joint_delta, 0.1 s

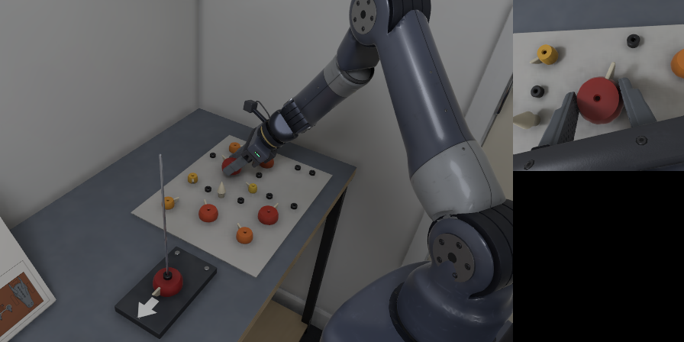R joints 10 57 84 73 33 67, 639 20 30, 48 45 -75, 67 -74 -1, 47. Torso joints 466. Base. Camera -69 516 661, 62 -51 -60, -58 -81 8

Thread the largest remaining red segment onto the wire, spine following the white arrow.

R496448512441519563491 B500500500
